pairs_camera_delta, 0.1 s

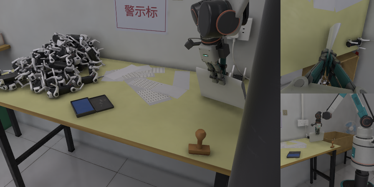R 279 -54 848, 35 72 60, 68 -64 37, 2. Camera 487, -3 -88 -48

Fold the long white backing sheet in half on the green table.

position x=-2 y=+4 z=+1 rotation rx=+5.8 ry=+10.1 rz=-2.3 grip=-2
